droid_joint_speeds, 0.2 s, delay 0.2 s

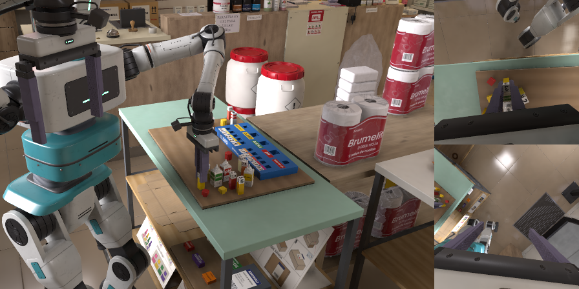R joints -19 142 43 74 -44 110 -158, 410 -332 457, 0 0 -100, 0 -100 0, 128. L joints 112 45 -126 121 -86 66 -51, 379 200 57, 0 0 -100, -86 51 0, 17. Torso joints 339. Base. Camera 986 -836 788, -42 79 -45, 87 49 3

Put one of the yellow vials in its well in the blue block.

[0.00, 0.00, 0.00, 0.00, 0.00, 0.00, 0.00, 0.00, 0.28, 0.15, 0.18, 0.07, 0.32, 0.30, -0.15, 0.93, 0.000, 0.000, 0.000, 0.00]
